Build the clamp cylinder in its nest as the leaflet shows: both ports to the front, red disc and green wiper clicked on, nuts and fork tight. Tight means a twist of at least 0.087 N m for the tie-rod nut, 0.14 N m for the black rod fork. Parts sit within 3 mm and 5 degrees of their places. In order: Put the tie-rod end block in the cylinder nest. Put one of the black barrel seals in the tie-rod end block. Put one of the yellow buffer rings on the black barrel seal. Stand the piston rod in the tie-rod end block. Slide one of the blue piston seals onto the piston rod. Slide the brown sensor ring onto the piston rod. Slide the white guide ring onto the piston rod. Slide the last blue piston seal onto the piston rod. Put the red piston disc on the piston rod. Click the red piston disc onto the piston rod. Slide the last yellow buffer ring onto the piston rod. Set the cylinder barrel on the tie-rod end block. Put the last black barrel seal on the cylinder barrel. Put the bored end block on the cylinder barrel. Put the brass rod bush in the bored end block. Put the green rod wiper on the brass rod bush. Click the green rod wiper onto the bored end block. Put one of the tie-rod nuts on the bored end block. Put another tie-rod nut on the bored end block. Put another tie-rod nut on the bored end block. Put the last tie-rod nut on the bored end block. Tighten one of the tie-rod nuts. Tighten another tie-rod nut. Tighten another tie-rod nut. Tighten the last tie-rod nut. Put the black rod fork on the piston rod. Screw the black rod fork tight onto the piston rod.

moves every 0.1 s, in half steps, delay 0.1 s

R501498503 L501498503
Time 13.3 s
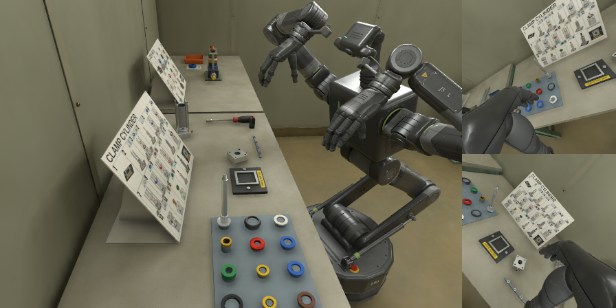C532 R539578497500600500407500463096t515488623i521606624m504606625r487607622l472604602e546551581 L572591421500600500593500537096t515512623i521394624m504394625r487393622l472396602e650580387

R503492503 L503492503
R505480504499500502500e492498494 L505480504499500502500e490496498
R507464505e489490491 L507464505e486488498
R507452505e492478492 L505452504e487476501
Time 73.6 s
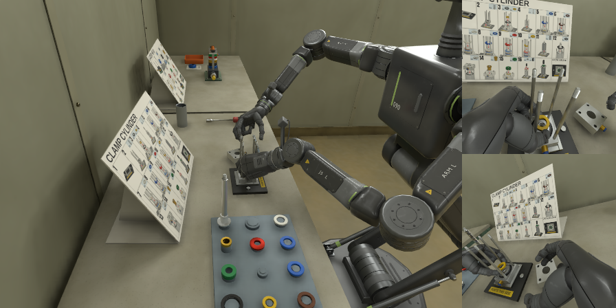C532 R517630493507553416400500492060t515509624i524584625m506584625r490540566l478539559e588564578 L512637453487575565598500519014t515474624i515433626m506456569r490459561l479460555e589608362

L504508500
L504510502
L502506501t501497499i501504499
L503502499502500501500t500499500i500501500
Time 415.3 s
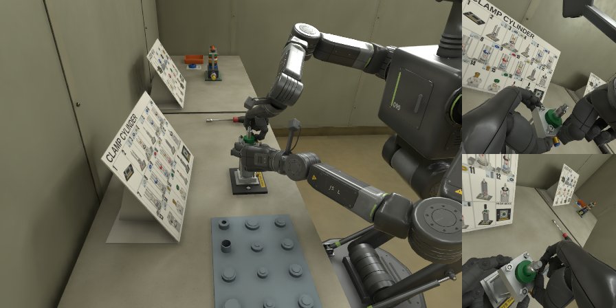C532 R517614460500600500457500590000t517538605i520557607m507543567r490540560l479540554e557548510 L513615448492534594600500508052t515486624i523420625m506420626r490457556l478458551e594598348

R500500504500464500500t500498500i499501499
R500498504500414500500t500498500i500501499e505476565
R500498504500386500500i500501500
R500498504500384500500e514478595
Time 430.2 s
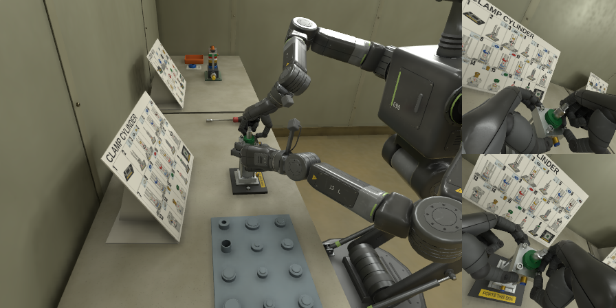C532 R517614460501600500401501517000t518536605i519557605m506543572r490541564l479540558e559547532 L513615448492534594600500508052t515486624i523420625m506419625r490457556l478458551e594597347

R503500499502598501500i501492497m500500497r500500497l500500498e484506410
R503500499502616501500m500500497l500500498
R503500499500620500500m500500497r500500497l500500498e490526402
R503500499500598500500t501505498i501496498m500500499r500500499l501500500
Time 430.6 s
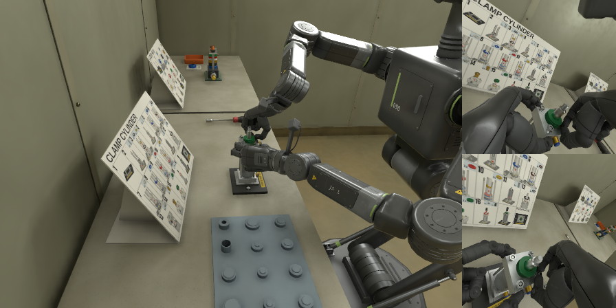C532 R517614460500600500434500576000t517537605i519557606m506544568r490540561l479540555e557548517 L513615448492534594600500508052t515486624i523419625m506419625r490457556l478458551e594598347

R503502499502554501500t500500499i500500499m500500502r500500502l500500501
R502502501500494500500t500499500i500501500r500500502
R500500504500436500500t500498500i500501500l500500501e502484546
R498500506500398500500
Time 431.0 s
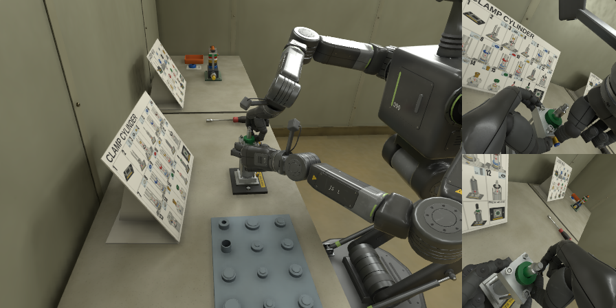C532 R517614460500600500454500589000t517536605i519558606m506543569r490540562l478540556e556551508 L513615448492534594600500508052t515486624i523420625m506419625r490457556l478458551e594597348

R500500504500382500500e511474592
R500500504498390499500
R501500503498406499500
R501500503500434500500t500499501i500500502m500500505r500500504l500499504
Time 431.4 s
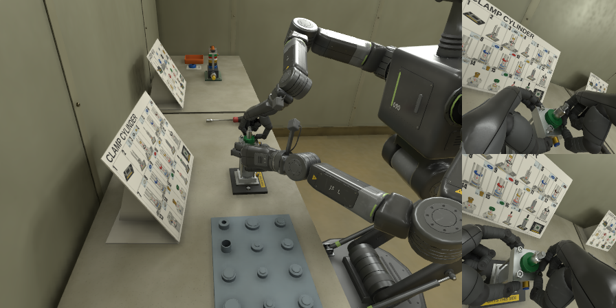C532 R517614460500600500405500532002t518535605i519559606m506543570r490540562l479540556e558546525 L513615448492534594600500508052t515486624i523420625m506419625r490457556l478458551e594598347

R501500503500466500500t500504499i500499500m500500504r500500503l500499503
R502500501500504500500t501508497i501495498m500501500r500501500l501500500e502494496
R503502499498540499500t501512495i501492496m500500497r500500497
R503500499500574500500
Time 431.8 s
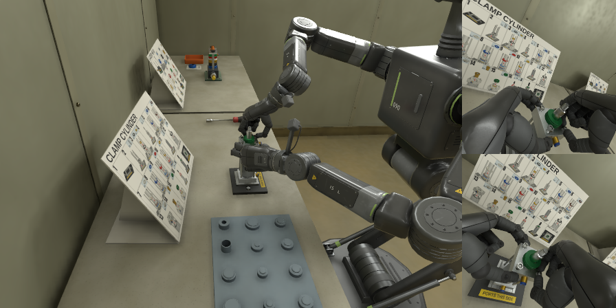C532 R517614460500600500401500517000t518536605i519558605m506544572r490541564l479539558e559546532 L513615448492534594600500508052t515486624i523420625m506419625r490457556l478458551e594598347

R503500499500600500500i501492497m500500497r500500497l500500498e483512412
R503500499500614500500m500500497r500500497l500500498
R503500499500620500500m500500497l500500498e490522400
R503502499502596501500t501505497i501496498m500500499r500500499
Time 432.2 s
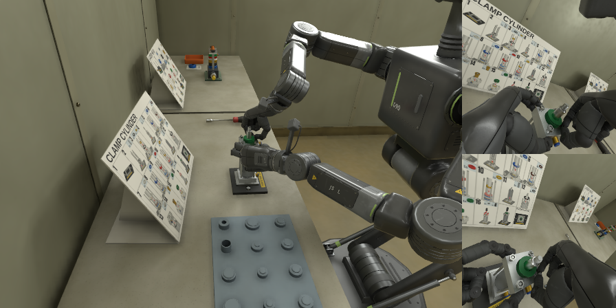C532 R517614460500600500435500576000t517537605i519557606m507544568r490541560l479540555e557548517 L513615448492534594600500508052t515486624i523419625m506419625r490457556l478458551e594598348

R502500501502554501500t500500499i500500499m500500502r500500502l500500501
R501500503500496500500t500499500i500501500r500500502
R500500504499436497500t500498500i500501500
R500500504500398500500
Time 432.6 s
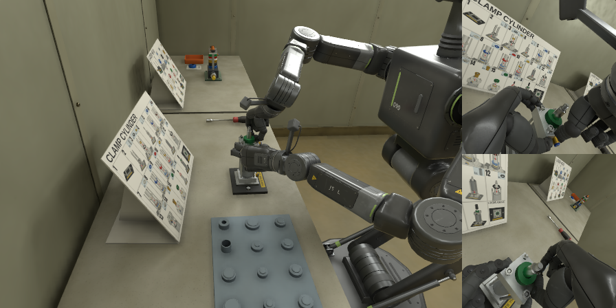C532 R517614460500600500454500589000t517536605i519558606m507544569r491540561l479540556e556550508 L513615448492534594600500508052t515486624i523420625m506419625r490457556l478458551e594598348

R500500504500384500500e511478596
R500500504500390500500
R501500503500406500500e517492583
R501500503498434499500t500499501i500498502m500500505r499500505l500499504
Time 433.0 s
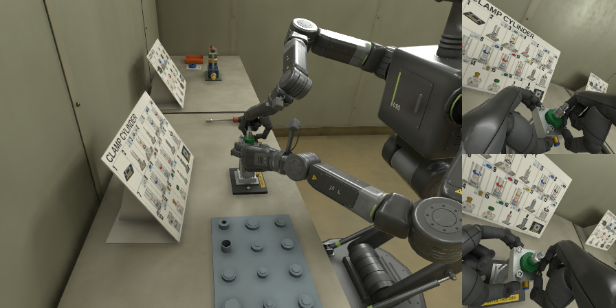C532 R517614460500600501405500532001t518535605i519559606m507544569r491540561l479540556e558547525 L513615448492534594600500508052t515486624i523420625m506419625r490457556l478458551e594598347

R502500501498466499500t501503500i500499501m500500504r499500504l500500503
R502500501500504500500t501508497i501495498m499500500r500501500l501500500
R503502499500540500500t501512495i501493496m500500497r500500497
R503502499500574500500t501510495r500500497e485502433
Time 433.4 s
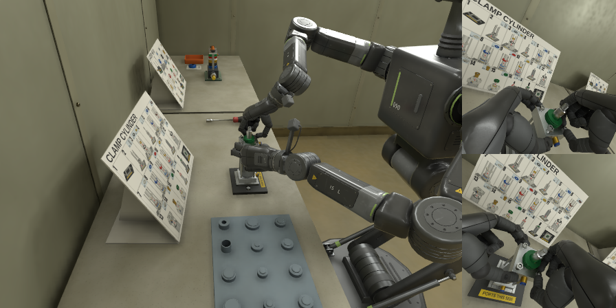C532 R517614460500600501401500517000t518536605i519557606m506544572r490541564l479539558e559546532 L513615448492534594600500508052t515486624i523420625m506419625r490457556l478458551e594597347

R503500499500600500500t501511495i501492496m500500497r500500497l501500498
R503500499500616500500m500500497l500500498e486516400
R503502499500622500500m500500497r500500497l500500498
R503502499502596501500t501505497i501496498m500500499r500500499
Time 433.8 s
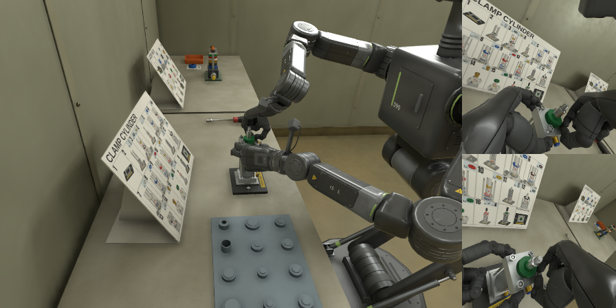C532 R517614460500600500435500576000t517537606i519558606m506544568r490541561l479539555e557548517 L513615448492534594600500508052t515486624i523419625m506419625r490457556l478458551e594597348

R502502501502554501500t501500500i500499500m500500502r500500501l500500501
R501502503500494500500t500499500i500501500
R501500503500436500500t501498500e503480545
R500500504500398500500t500498500i500501500r500500501
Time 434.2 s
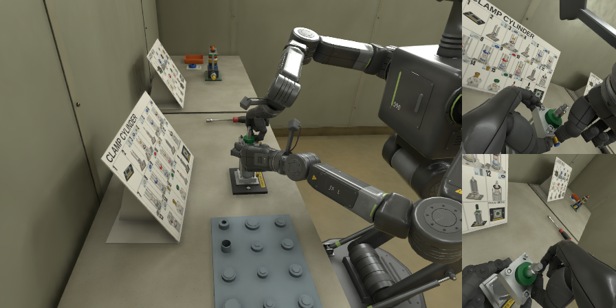C532 R517614460500600500453500588000t517536605i519558606m506543569r490540561l479539555e556551509 L513615448492534594600500508052t515486624i523420625m506419625r490457556l478458551e594597348

R500500504501384498500e512472594
R500500504499390497500
R501500503498406499500i500501501
R501500503499434502500t500499501i500500502m500500505r500500504l500500504
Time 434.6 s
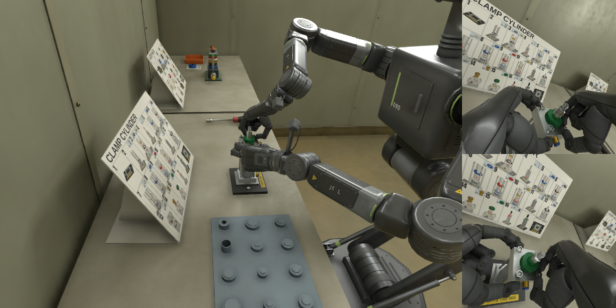C532 R517614460501600501405501532002t517534605i519559606m506543569r490540562l479539556e558546525 L513615448492534594600500508052t515486624i523419625m506419625r490457556l478458551e594598347

R502500501500466500500t501503499i500499500m500500504r500500503l500500503
R503500499498504499500t501504499i500498500m500500501r500500501l500500501e499498497
R503502499498542499500t500505498i500497499m500500497r500501498l501501498e490496461
R503500499500574500500t500504499r500500497
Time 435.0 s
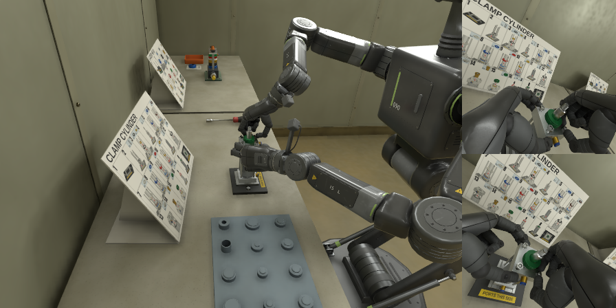C532 R517614460500600500401500516000t518536605i519558606m507543572r490540564l478539558e559547532 L513615448492534594600500508052t515486624i523420625m506419625r490457556l478458551e594598347

R503500499500600500500t500505499i500497500m500500497r500500497l501500498
R503500499500616500500t501505498m500500497r500500497l500500498e485520402
R503502499502622501500t502507498i501496499l500500498e490522396 Lt503464490i498520496m501518495
R504502500503598499500t501503499i500498499m500500499r500500499l500500499e497514416
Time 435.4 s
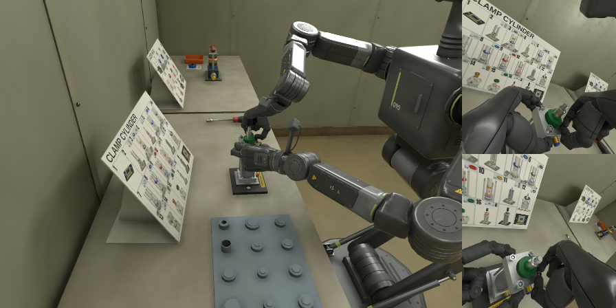C532 R517614460500600499434501575000t517536606i519558606m507543568r491541561l479540555e557548518 L513615448492534594600500508052t515486624i523419625m506419625r490457556l478458551e594598348

R503502499503554499500t500499500i500500499m500500502r500500502l500500501
R501500503500496500500i500501500r500500502
R500500504498438499500t500498500
R500500504498398499500e506474579
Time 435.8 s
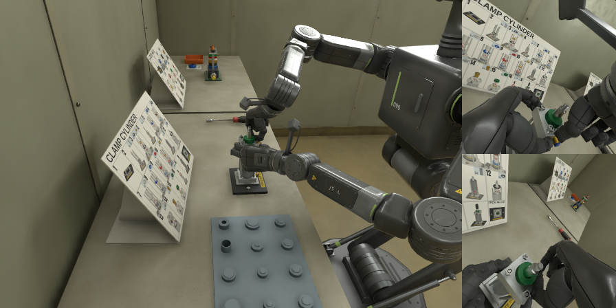C532 R517614460500600500454500589000t517536605i519558606m507543569r491541562l479540556e556549508 L513615448492534594600500508052t515486624i523420625m507419625r490457556l478458551e594597348

R500500504500382500500
R503500503500390500500e515484593
R501500503500404500500
R501500503500434500500i499501500
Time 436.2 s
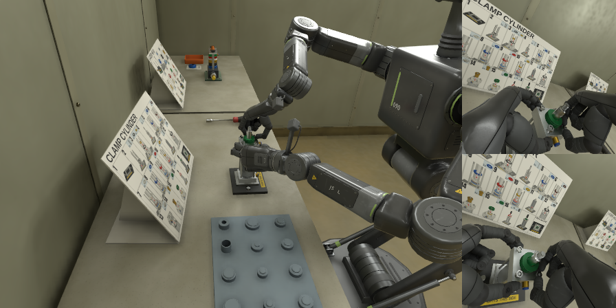C532 R517614460501600501405500532002t517534605i519559606m507543570r491541562l479540556e558545525 L513615448492534594600500508052t515486624i523420625m507420625r490457556l478458551e594597347

R502500501497468501500
hold
hold
Ri500501501
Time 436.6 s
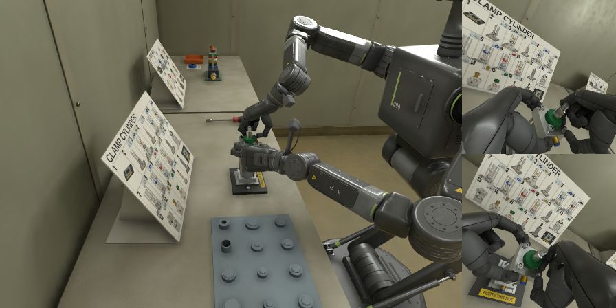C532 R517614460500600500401500511002t517534605i519559606m507543570r491541562l479540556e560545533 L513615448492534594600500508052t515486624i523420625m507420625r490457556l478458551e594597347

Rt500501501i499500502m500500505r499500504l500499504
R502500501500500500500t501503501i500498502
R502500501501504498500t501499501i500502502
R502502501501528498500t501504498i500498499m500501500r501500500l501500500e495494472
R502502501500558500500t501508496i501494497m500500497r500500497l501500497
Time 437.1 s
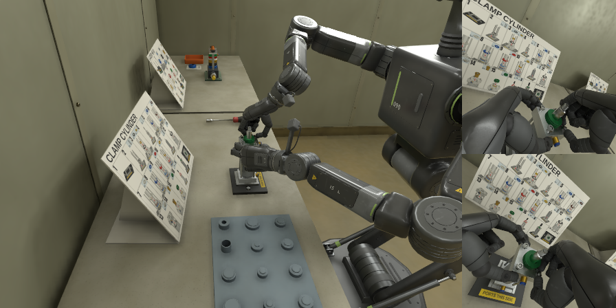C532 R517614460500600500401500513001t517535606i519559607m507543574r490540566l478539560e560545533 L513615448492534594600500508052t515486624i523420625m507419625r490457556l478458551e594597348

R502502501500588500500t501511494i501492496
R503500499500610500500t502510495m500500497r500500497e483514402
R503500499500622500500t502511495i502492497m500500497r500500497l501500497
R503500499502616501500t501508496i501494497r500500498l501500498
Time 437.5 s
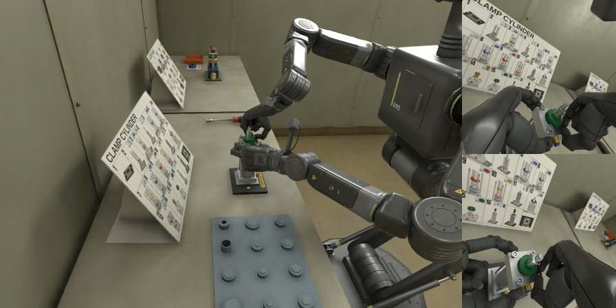C532 R517614460500600500427500568000t517536605i519558606m507544571r490540562l479539557e557546520 L513615448492534594600500508052t515486624i523420625m507419625r490457556l478458551e594598348

R503500499503576499500t500503499i500498499m500500501r499500500l500501500
R502500501501526498500t500499500i499500500r500500502l500500502
R501500503500464500500t500498500i500501500e502484520
R500500504500416500500
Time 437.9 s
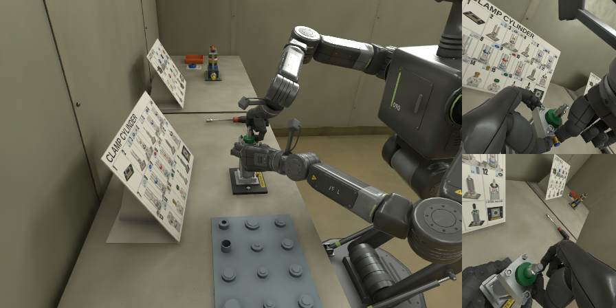C532 R517614460501600500459500591000t516536605i519558606m507543571r490540562l479539557e556550508 L513615448492534594600500508052t515486624i523420625m507419625r490457556l478458551e594598348

R500500504500390500500i500501500
R500500504498386499500e512486599
R501500503498398499500
R501500503500418500500t501499501i500500502m499500503r500500503l500500503e515496572
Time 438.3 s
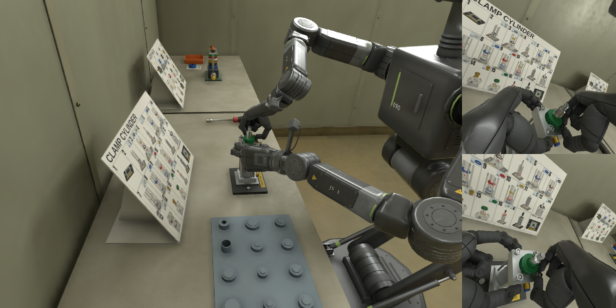C532 R517614460501600500408501539002t517534605i519559606m507544571r490540563l479539557e558546523 L513615448492534594600500508052t515486624i523420625m507419625r490457556l478458551e594598348

R501500503499450502500t501501500i500501501l500500502
R502500501499484502500t501503500i500499501m500500501r500500501l500500501 Lt504463490m498518496
R502500501498524499500t500504499i500498500m500500498r500501498l500501498
R503500499498558499500t500504499m500500497r500500497
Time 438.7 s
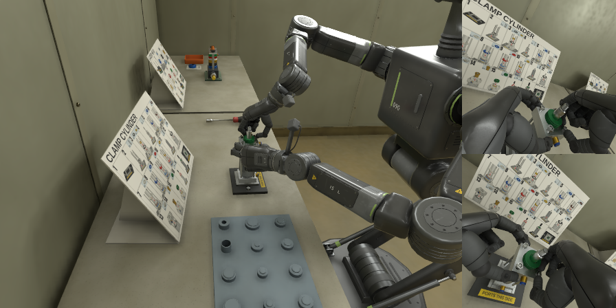C532 R517614460500600501401500513001t518535605i519559606m506543573r490540565l479539559e560545532 L513615448492534594600500508052t515486624i523420625m507419625r490457556l478458551e594598347

R503500499500588500500m500500497r500500497l500500498e486504420
R503502499500610500500r500500498l500500498
R503502499500622500500t501504499i500498500m500500498e488520397
R504502500503618499500
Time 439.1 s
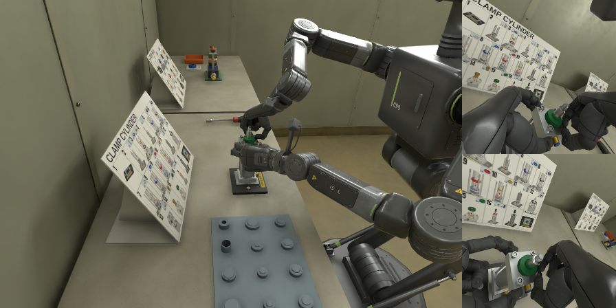C532 R517614460500600499427500568000t517535606i519558606m506543570r490540562l478540556e557546520 L513615448492534594600500508052t515486624i523419625m506419626r490457556l478458551e594597348

R504500500503576499500t501501500i500499500m500500501l500500501
R504502502500526500500t500499500i500501500m500500501r500500501
R503502503500464500500t500498500i500501500
R500500504500416500500i500501500e505476561
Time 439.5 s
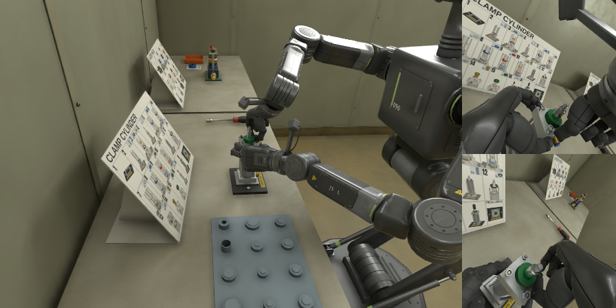C532 R517614460500600500459500591001t517535605i519558606m506543570r490541562l478540557e556550508 L513615448492534594600500508052t515486624i523420625m506419626r490457556l478458551e594598348

R500500504500388500500
R500500504500386500500
R501500503500398500500e515490587
R501500503498420499500t501499501i500500502m500500504r500500504l501499503
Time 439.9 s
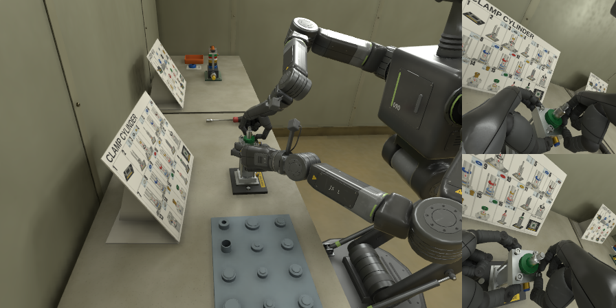C532 R517614460500600501408500539002t517534605i519559606m506543570r490541563l478540557e558546523 L513615448492534594600500508052t515486624i523420625m506419626r490457556l478458551e594598347

R502500501498452499500t501501500i500501501r500500503
R502500501498484499500t501503499i500499500m500500501r500500501l501500501
R503502499500524500500t500505499i500498500m500500498r500500498l500501498
R503500499500556500500t500503499m500500497r500500497l500500497
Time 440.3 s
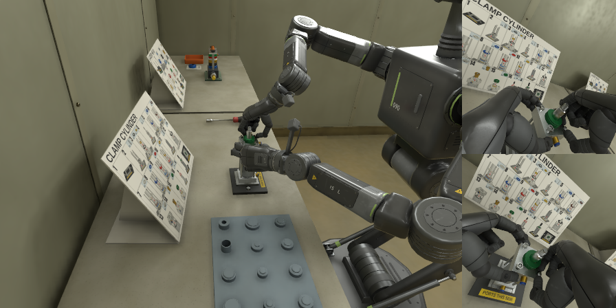C532 R517614460500600500401500513001t518535605i519559606m506543573r490541565l479539559e560545533 L513615448492534594600500508052t515486624i523420625m506419626r490457556l478458551e594598347

R503500499500588500500m500500497l500500498e486500420
R503500499500610500500t501503499 Lt503464490
R504500500502622501500i500499500l500501499
R504500500502616501500e491532405
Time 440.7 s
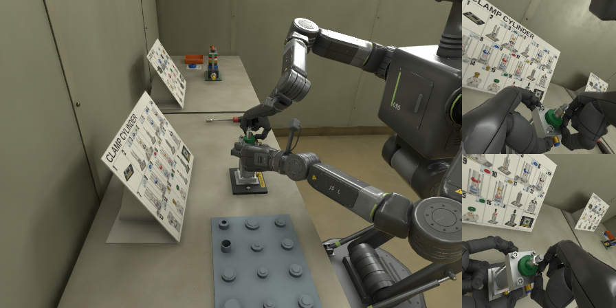C532 R517614460500600500427500568000t517536605i519557606m506543570r491540562l479539557e557546519 L513615448492534594600500508052t515486624i523420625m506419626r490457556l478458551e594598348

R504500500500576500500t500501500l501500500
R504500502500528500500t500499500i500501500m500500501l500499501
R503500503500466500500t500498501
R500500504500416500500t500498500e505476561
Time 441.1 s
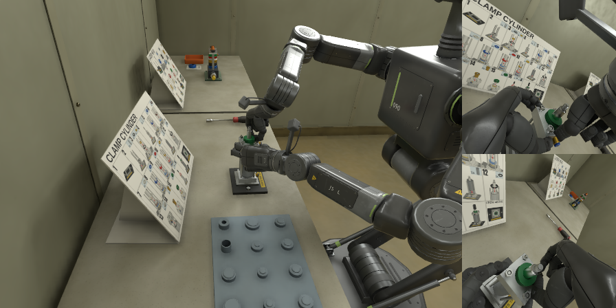C532 R517614460500600500459500591000t517536605i519558606m506543570r491540562l479539557e556550508 L513615448492534594600500508052t515486624i523420625m506420626r490457556l478458551e594598348

R500500504500388500500
R500500504500384500500
R501500503500398500500e515490587
R501500503500420500500t500499501i499500502m500500504r500500504l501500503
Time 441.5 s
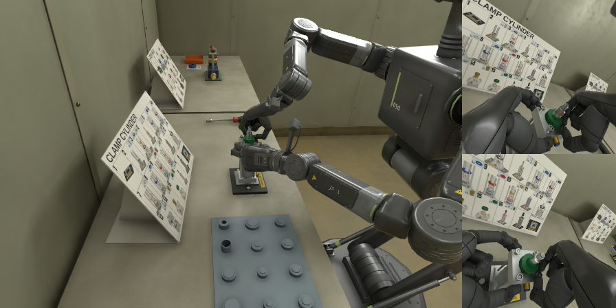C532 R517614460500600500408500539002t517534605i519558606m506543570r490540562l478539557e558546523 L513615448492534594600500508052t515486624i523420625m506420626r490457556l478458551e594598347

R502500501500450500500t500501501
R502500501498484499500t501504499i500498500m500500501r500500501l501500500
R503502499498524499500t501505498m500500497r499500497
R503502499498558499500t501505498i501497499l500500497
